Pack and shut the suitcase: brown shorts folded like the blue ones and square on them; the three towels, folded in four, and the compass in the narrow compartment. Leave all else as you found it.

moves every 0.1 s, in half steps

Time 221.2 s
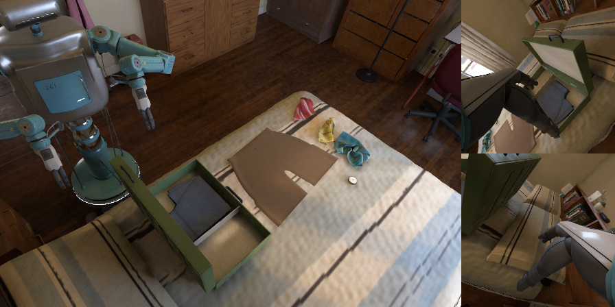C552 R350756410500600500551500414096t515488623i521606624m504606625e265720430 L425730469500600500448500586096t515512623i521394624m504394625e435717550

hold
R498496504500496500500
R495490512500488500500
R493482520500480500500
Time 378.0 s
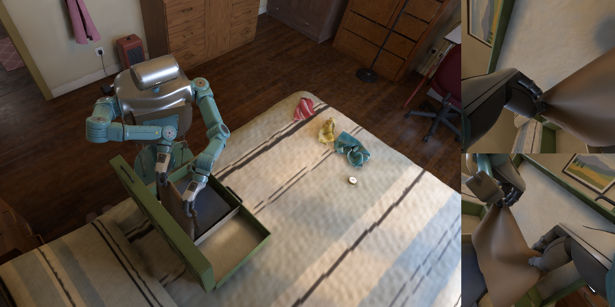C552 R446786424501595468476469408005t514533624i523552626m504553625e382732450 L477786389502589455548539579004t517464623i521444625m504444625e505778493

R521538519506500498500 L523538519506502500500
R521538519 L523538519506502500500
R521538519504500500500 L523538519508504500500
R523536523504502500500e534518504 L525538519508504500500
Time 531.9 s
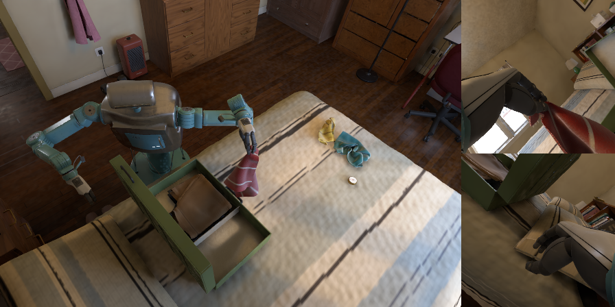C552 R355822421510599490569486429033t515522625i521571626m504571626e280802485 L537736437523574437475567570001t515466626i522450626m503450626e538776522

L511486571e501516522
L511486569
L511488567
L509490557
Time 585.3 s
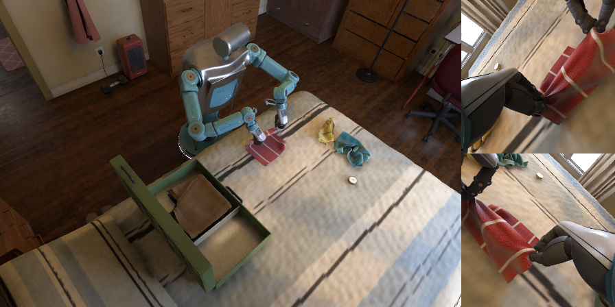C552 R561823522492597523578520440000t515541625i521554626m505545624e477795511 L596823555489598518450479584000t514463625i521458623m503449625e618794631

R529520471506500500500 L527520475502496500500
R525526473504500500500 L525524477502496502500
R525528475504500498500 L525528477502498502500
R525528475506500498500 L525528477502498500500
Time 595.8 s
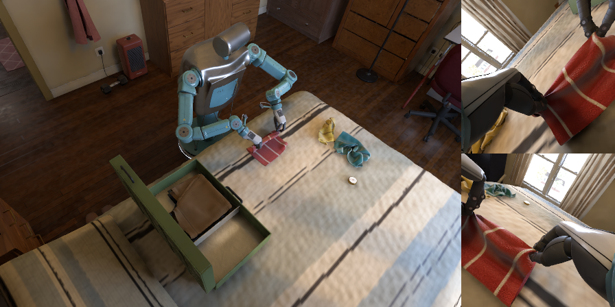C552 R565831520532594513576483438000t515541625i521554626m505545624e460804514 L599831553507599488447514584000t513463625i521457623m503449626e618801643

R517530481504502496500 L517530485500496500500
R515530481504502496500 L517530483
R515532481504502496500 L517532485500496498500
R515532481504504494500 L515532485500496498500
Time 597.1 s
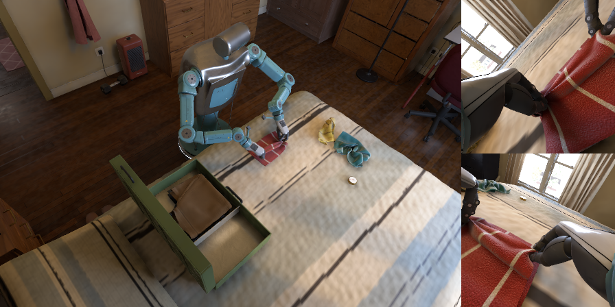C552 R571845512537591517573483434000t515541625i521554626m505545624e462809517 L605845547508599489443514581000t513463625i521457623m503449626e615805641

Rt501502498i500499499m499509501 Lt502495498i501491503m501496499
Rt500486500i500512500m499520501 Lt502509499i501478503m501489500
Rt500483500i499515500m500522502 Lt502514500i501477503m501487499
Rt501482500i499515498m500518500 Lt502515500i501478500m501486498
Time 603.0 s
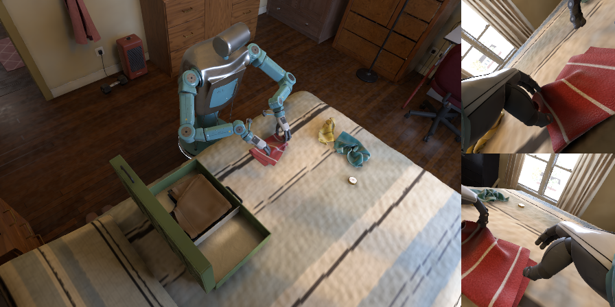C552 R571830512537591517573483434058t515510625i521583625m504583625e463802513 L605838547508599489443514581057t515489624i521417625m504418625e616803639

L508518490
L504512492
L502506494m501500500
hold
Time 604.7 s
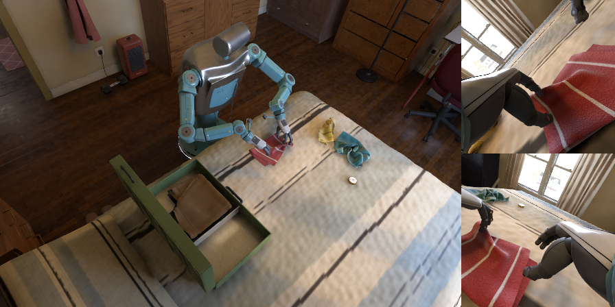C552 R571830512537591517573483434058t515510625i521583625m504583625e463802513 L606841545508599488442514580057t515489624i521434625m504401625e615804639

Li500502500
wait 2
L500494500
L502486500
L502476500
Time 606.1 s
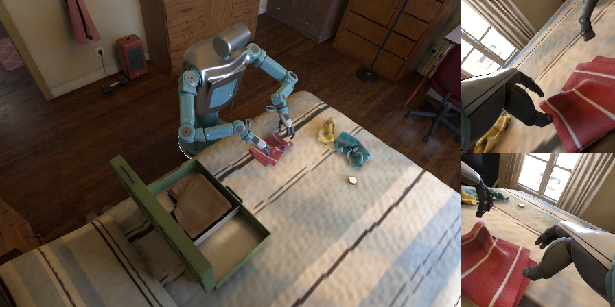C552 R571830512537591517573483434058t515510625i521583625m504583625e463802513 L607828545508599489443514581056t515489624i521435625m504401625e618798637

L500480500
hold
hold
L500500500
hold
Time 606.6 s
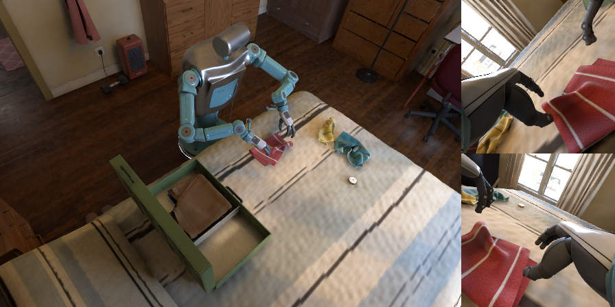C552 R571830512537591517573483434058t515510625i521583625m504583625e463802513 L607825545508599489443514581056t515489624i521435625m504401625e618797636

R498500498t500502500i500497500m500497500 L500500498t500497500i500490500m500504500
R496500494498494502500t500505500i500495500m500495500 L498502492502506498500t500494500m500509500
R493498490496486502500i500495500m500495500 L495502486502514498500m500513500
R487496483494480504500t500504500i500495500m500495500 L491502478502522498500t500495500m500512500
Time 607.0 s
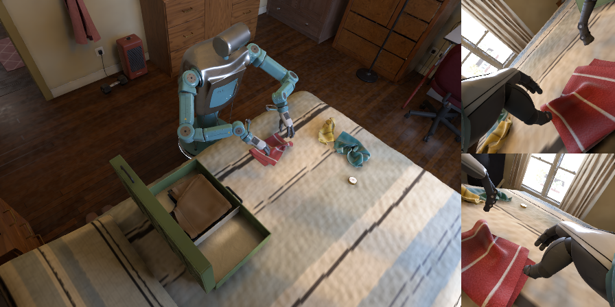C552 R570829511535592518577482439049t515515625i521578625m504578625e462801512 L606825543508599489449513585051t515484624i521426625m504412625e618797635

R483496479492474504500t500504500i500495500m500495500 L489502469504528496500m500512500
R483496477492472504500t500504500 L490502467504530496500t500501500
R483496477492470506500t500501500i500499500m500499500 L488502467504530498500t500496500i500503500m500499500
R483494477492470506500t500506499i500496499m500498499 L487504469504530498500t500499500i500499500m500501500
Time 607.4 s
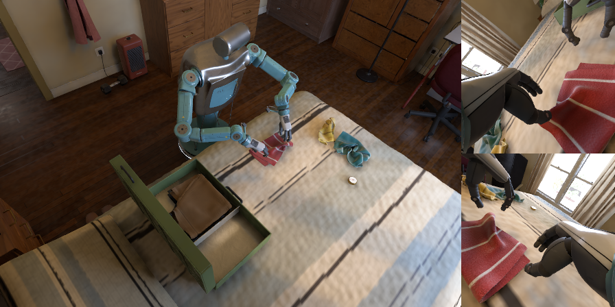C552 R566829506528594518589482458042t515518625i521574625m504574625e459795510 L604826536508599491469511594044t515482624i521427625m504419625e617795632

R481494477492472504500t500501500i500499500m500499500 L490504467504530496500t501500500i499500500
R481494477492472504500t500505499i500497500m500498500 L490504467504530496500t500495500i500503500m500504500
R483494477490472505500t500499500i500502500m500501500 L490502467506530496500t500500501i500499500m500501500
R483496477490472505500i500502500m500501500 L488502467504530498500t500499500i500499500e495480472
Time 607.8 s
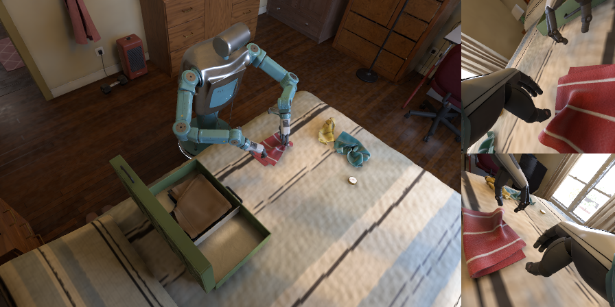C552 R562827501521596517596483478037t515521624i521573625m504573625e457791508 L601827529509599494491507599041t515480625i521427625m504422625e616793626

R483496477492470506500 L488502467504530498500t500502500m500503500e493482472
R483494477492470506500 L487502469504530496500i500499500
R483494479490472504500 L487504469504530496500
R485496479490472502500 L487510469504528496500
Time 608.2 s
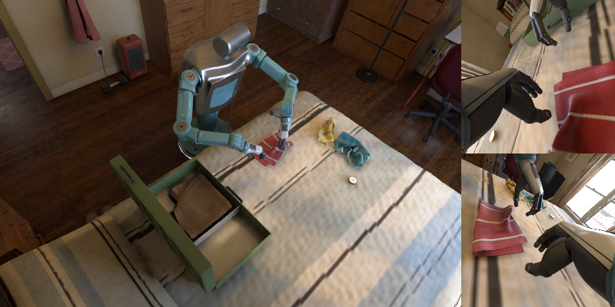C552 R559826497515598515599485497039t515520624i521574625m504574625e459789507 L599827524510599495510504599042t515481624i521425625m505424625e614790620

R489500481490472502500 L488514467504528496500
R491502482488472499500 L486518467504528494500
R493502482488472499500 L486522467504528494500
R491502480488472499500 L484522469504528494500
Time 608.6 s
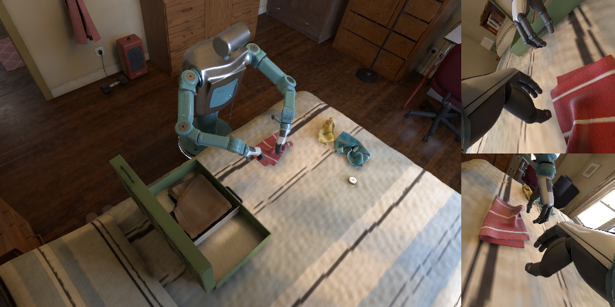C552 R556827492513599509597486521039t515520624i521574625m504574625e462789507 L596832516513599496533499594042t515481624i521425625m505425625e609789612

R493502480488472499500 L486522469502528494500
R493502482488472499500e518490499 L486522467502528494500
R493502482488472499500e518488499 L486522467502526494500
R491504482488472497500 L484520467504526492500
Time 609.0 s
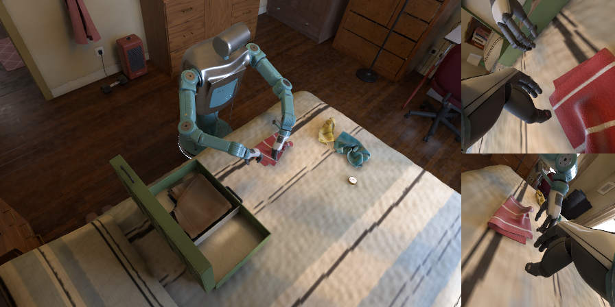C552 R555827489512599504591487540039t515520624i521574625m504574625e466787507 L593836510516599495549496587042t515481624i521425625m505425625e601788603

R493504482488472497500 L485524471504526494500
R495508488490480500500 L491534482502518496500
R498512496494490500500 L496544494
R498512500498496500500 L500544498e488510495
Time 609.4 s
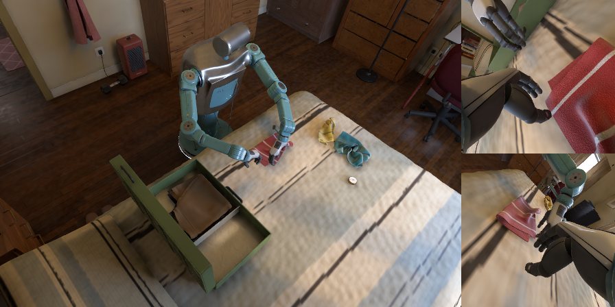C552 R554829486513599499584489554039t515520624i521574625m504574625e469787507 L591844506518598495560493580042t515481624i521425625m505425625e592788596

R500510500498496500500 L500534500e494504498
L502516500e496500498
L500506500e498500500
hold
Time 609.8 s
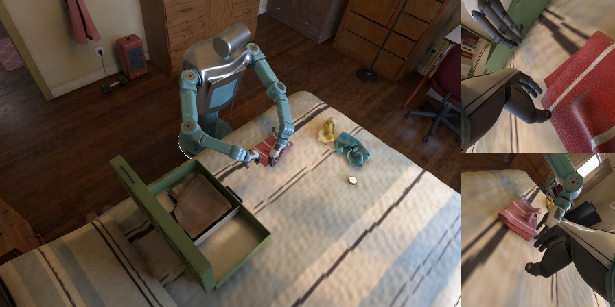C552 R554830486513599498583490555039t515520624i521574625m504574625e469788507 L591847506518598495560493580042t515481624i521425625m505425625e591788596

hold
hold
L500504502
L498510504
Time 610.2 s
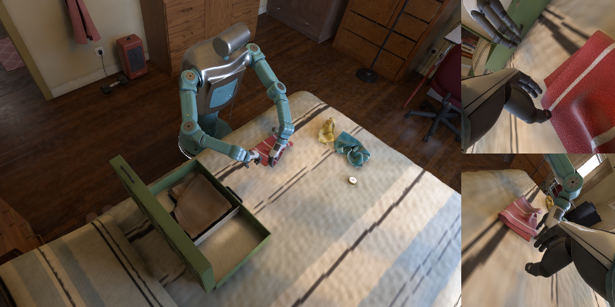C552 R554830486513599498583490555039t515520624i521574625m504574625e469788507 L591848506518598495560493580042t515481624i521425625m505425625e591788596

L498510504
L498506502
hold
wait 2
L500502500
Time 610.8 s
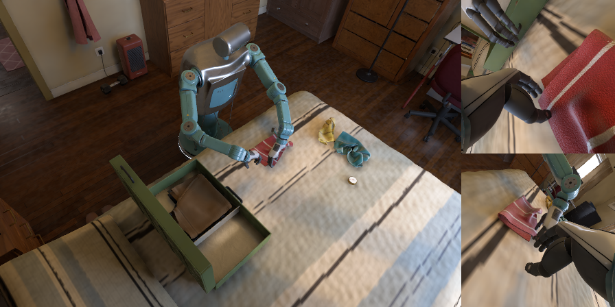C552 R554830486513599498583490555039t515520624i521574625m504574625e469788507 L591849506518598495559493580042t515481624i521425625m505425625e591789596

hold
L500502500
L500502500
hold
L500502500
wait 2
Lt500495500i500504500m500504500
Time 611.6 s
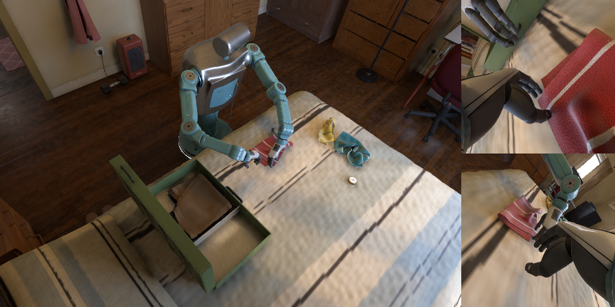C552 R554830486513599498583490555039t515520624i521574625m504574625e469788507 L591850506518598495559493580041t515481624i521425625m505425625e591790596

hold
L500504500t500495500i500504500m500504500
Lt500496500i500504500m500504500
Lt500496500i500504500m500504500
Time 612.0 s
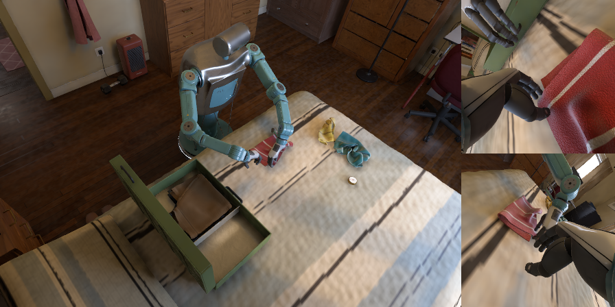C552 R554830486513599498583490555039t515520624i521574625m504574625e469788507 L590850506518598495560493580032t515476625i521429625m505429625e591790596

Lt500496500i500504500m500504500
Lt500495500i500505500m500504500
Lt500495500i500505500m500504500
Lt500495500i500505500m500504500
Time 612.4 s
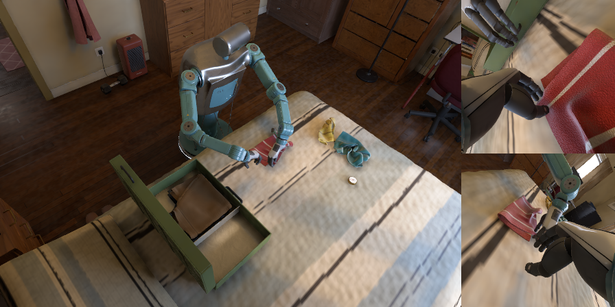C552 R554830486513599498583490555039t515520624i521574625m504574625e469788507 L590850506518598495560493580021t515471625i521434625m505435625e591790596

Lt500495500i500505500m500504500
Lt500495500i500505500m499504500
Lt500494500i500505500m499504501
Lt500494500i500506500m500504501
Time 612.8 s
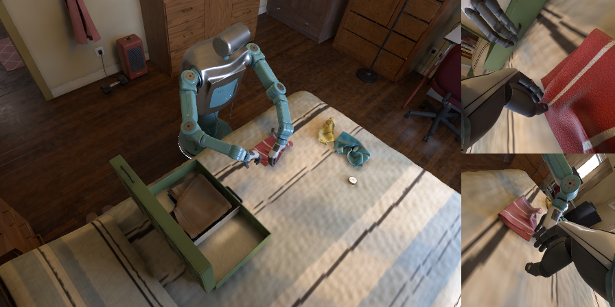C552 R554830486513599498583490555039t515520624i521574625m504574625e469788507 L590850506518598495560493580011t515466625i521439626m504440626e591790596

Lt500494500i500506500m500505500
L502504500t500493499i500506499m500506499
Lt500493499i500507499m500506499
Lt500492499m500506500
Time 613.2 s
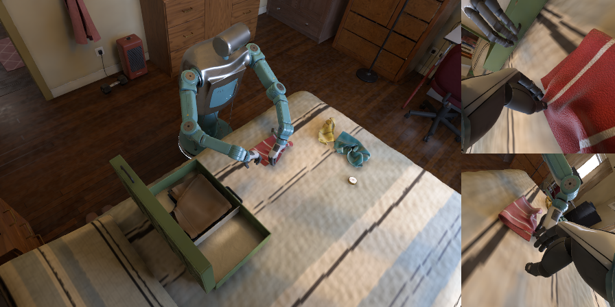C552 R554830486513599498583490555039t515520624i521574625m504574625e469788507 L590850506518598495559493580002t515462625i521444626m504445626e591790596

Lt500497499i500506500m500505500
L502502502i500507499m500506499
Lt500493498i500504499m500503499
L502504502t501486496i500507497m501504498
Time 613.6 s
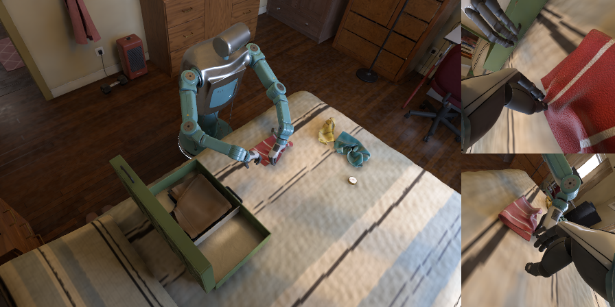C552 R554830486513599498583490555039t515520624i521574625m504574625e469788507 L590850506518598495560493580001t515464626i521446626m504449626e591790596

Lt501480494i499510496m501505497
Lt502479493i499512495m501506497
hold
hold
Lt501480493
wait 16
L500494504
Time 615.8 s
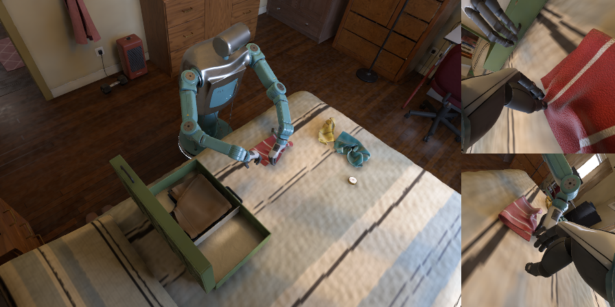C552 R554830486513599498583490555039t515520624i521574625m504574625e469788507 L591850507518598495559493580000t515462626i522446626m504448626e591790596

R502502500 L498484508498498502500
R504502502500498500500 L497472514498496504500
R506504504 L497464518498496506500t501485495i498510496m500505497
R508504504500498502500 L497460518498496506500t501486496i498509497m500504498
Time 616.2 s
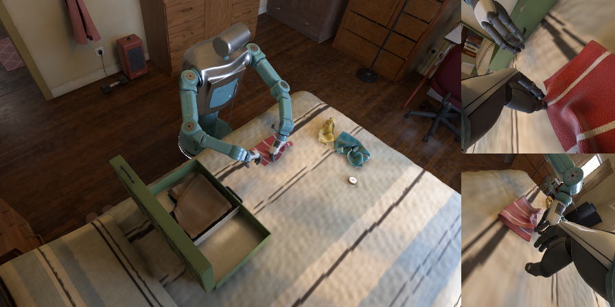C552 R554831486513599499582490556039t515520624i521574625m504574625e470788507 L590843510515599494557496582000t515462626i521445626m504448626e597790601

R506504502498498502500 L497460520498494506500t500488496i499507497
R506502502 L497462520498494506500m500504498
R508504504500498500500 L497462520498496506500
R515508511500496500500 L493466522498494506500
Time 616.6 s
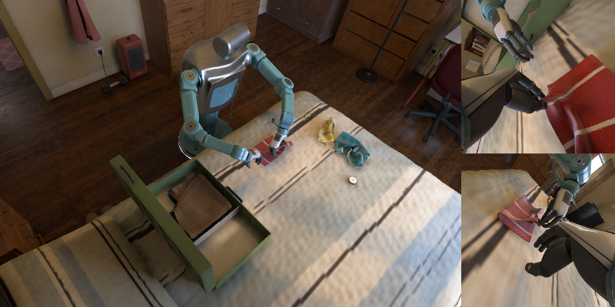C552 R556831487513599498582491557039t515520624i521574625m504574625e472788508 L589835514512599493554500584000t515462625i522445626m504448626e604788606

R521510515500496502500 L493472528498494506500
R527510521500496502500 L490476534498494506500
R533510524498496500500 L490478536500492506500e528494533
R535512526498496500500 L488478535500492506500t501487496i499509497e526492531
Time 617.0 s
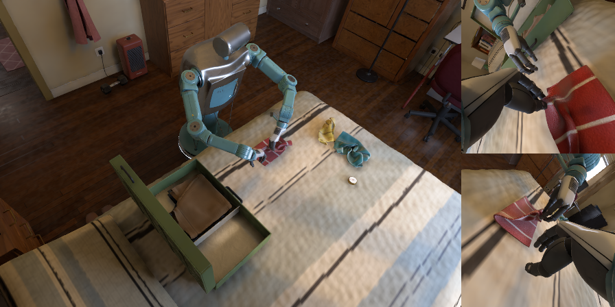C552 R562834492512599498580492560039t515520624i521574625m504574625e477789509 L587830521509599492549503587000t515462625i522445626m504448626e610788613

R533514524500496502500 L488478533500492506500t501485496i499510497m500505498
R533512524500496500500 L490480536500492506500t501487496i499509497
R535512524498496500500 L490480536498492506500t501489497i499508498m500504498
R535512524498496500500 L488478535498494506500t501487496i499509497
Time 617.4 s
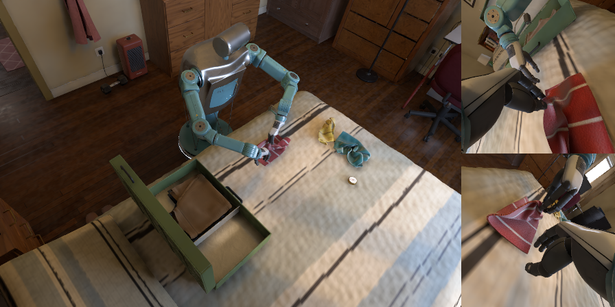C552 R569836497511599498578493562039t515520624i521574625m504574625e483790511 L584825528505599491544506590000t515462626i521445627m503448626e615787620

R533512524 L488480535500494506500t501488496i499508497
R525518521500498500500 L488486535500492506500
R519524517 L486492537498490506500
R517526515 L484494539498490508500
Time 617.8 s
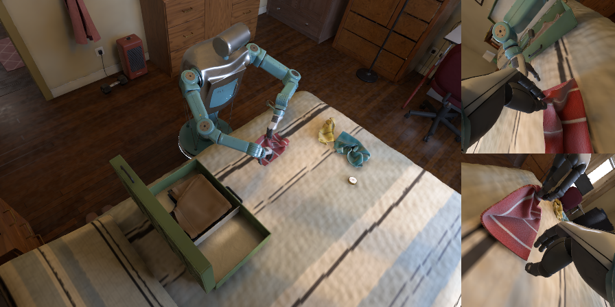C552 R575840501511599498577493563039t515520624i521574625m504574625e489791514 L581823536502599489538509592000t514462625i521445626m503448626e618788627

R515526515 L484496541498490508500t502487496i499509497m501505498
R515526515 L484496539498490508500t501488497i499508498
R515526513 L484498539498490506500
R513522511 L486498533498492506500i499508497
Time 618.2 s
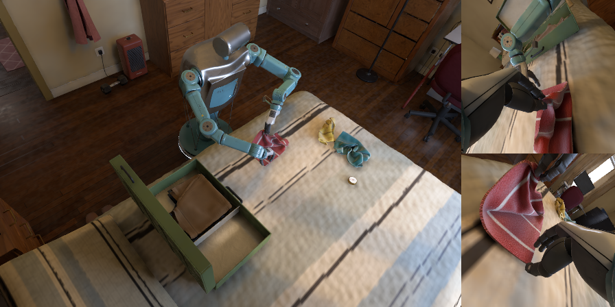C552 R578846504511599498577493563039t515520624i521574625m504574625e492794516 L578822544498599487530513594000t514462626i521446627m504448626e621790635

R510516508 L491498524498494506500
L493498512
L498500504
R500500500
hold
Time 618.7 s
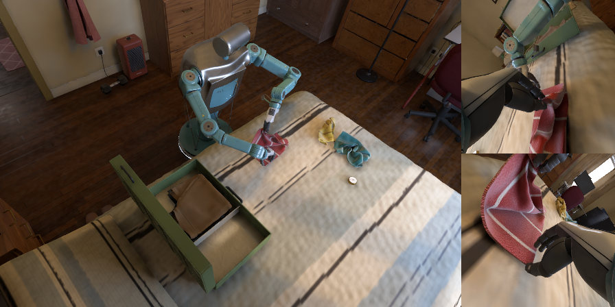C552 R579847505511599498577493563039t515520624i521574625m504574625e493794517 L577822547496599486528514595000t514461626i521445627m504448627e621791638

hold
hold
R500504500
R500506500e502494498
R500508500
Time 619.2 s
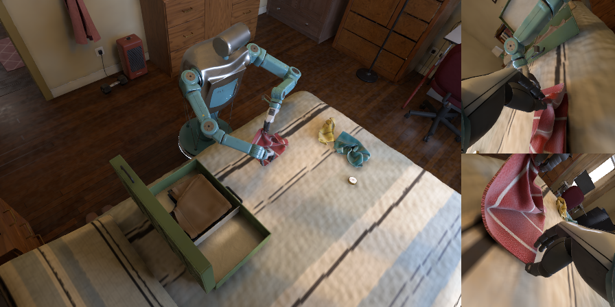C552 R579848505511599498577493563039t515520624i521574625m504574625e493794517 L577822546496599486528514595000t514461626i521445627m504448627e621791638

R498506500
R498508502
hold
hold
hold
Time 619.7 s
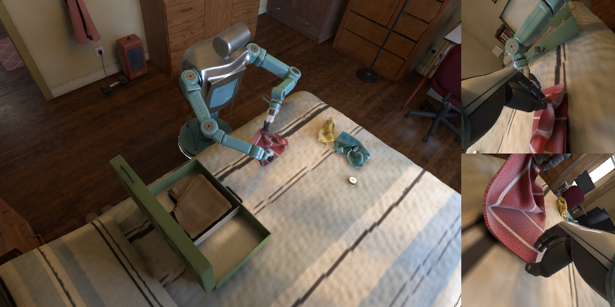C552 R579849505511599498577493563039t515520624i521574625m504574625e493794517 L577822546496599486529514595000t514461626i521445627m504448627e621791638

R502502500
R502504500
R500504500
R500504500
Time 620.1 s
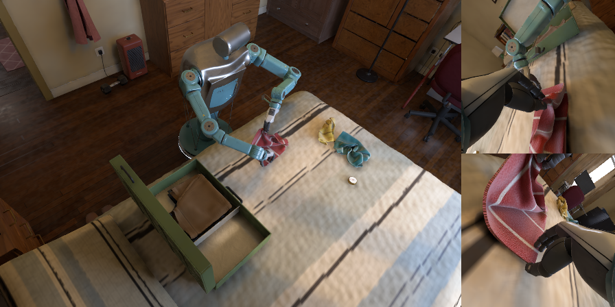C552 R579850505512599498577493563039t515520624i521574625m504574625e493794518 L577822547496599486529514595000t514461626i521445627m504448627e621791638

R500504500
R500506500
hold
hold
R500504500
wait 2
Rt500505500i500496500m500496500
hold
Ri500496500m500496500
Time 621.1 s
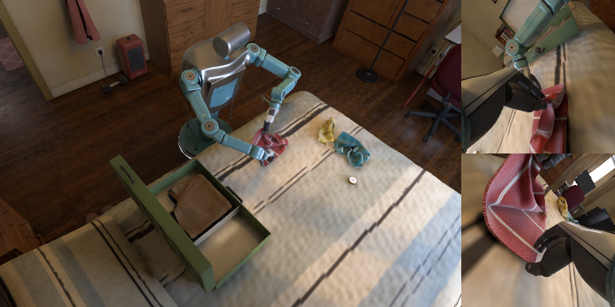C552 R579850505511599497577493563035t515522624i521572625m504571625e494794518 L577822547496599486529514595000t514461626i521445627m504448627e621791638

Rt500504500i500496500m500496500
R500506500t500504500i500496500m500496500
Rt500504500i500496500m500496500
Rt500504500i500495500m500496500
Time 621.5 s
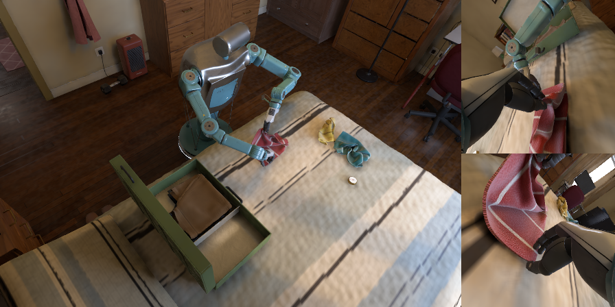C552 R579850505512599497577493563028t515524624i521569625m504567625e494794518 L577822547496599486529514595000t514461626i521445627m504448627e621791638

R498504500t500505500i500495500m500496500
Rt500505500i500494500m500495500
Rt500505500i500494500m500495500
Rt500506500i500493499m500495500
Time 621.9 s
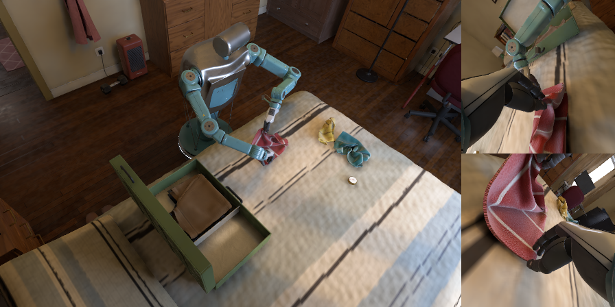C552 R579850505512599498577492563021t515528625i521566626m504561625e493794518 L577822547496599486528514595000t514461626i521445627m504448627e621791638

Ri500497499m500495500
R498506498t500506499m500495500
Rt500507499m500495500
Rt500507499m500495500
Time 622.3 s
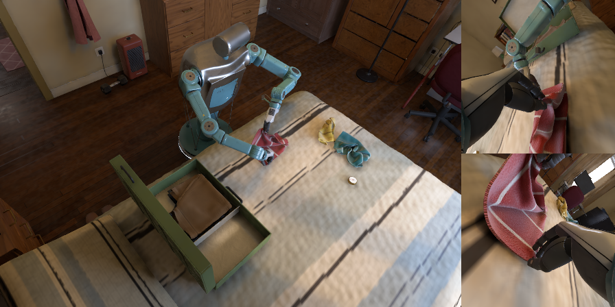C552 R579850505512599498577492563015t515530625i521566626m504556625e493795518 L577822547496599486529514595000t514461626i521445627m504448627e621791638

Rm500495500
Rt501506500m500494500
Rt501506500m500494500
Rt501503499m500499499
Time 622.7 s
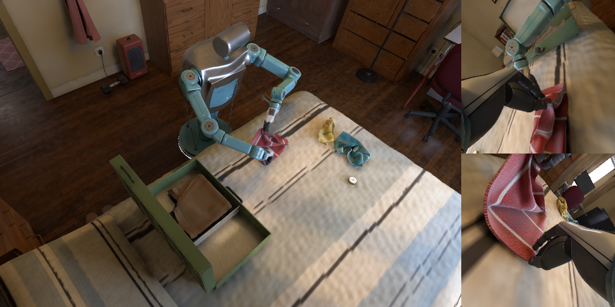C552 R579850505512599498577492563008t514534625i521566626m504549626e493794518 L577822547496599486529514595000t514461626i521445627m504448627e621791638

Rt501509497i500492498m500497498
R500504500t502515495i500488497m501496498
Rt502517494i499487496m501495498
Ri499490497
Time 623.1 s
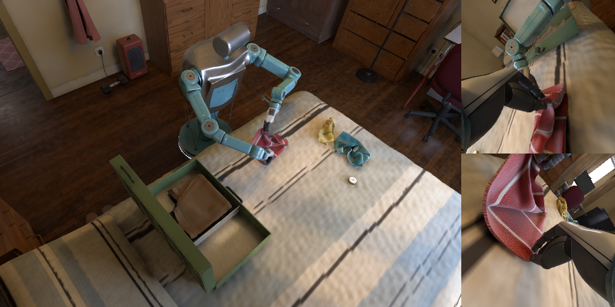C552 R579850505512599498577492563000t515541623i521560624m504547625e494794518 L577822547496599486528514595000t514461626i521445627m504448627e621791638

R498506500
hold
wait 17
R498494498500504502500t502513495i500491497m500495497 L506492500500496500500t502486496i500509497
R496482498502508502500 L510484500500494500500
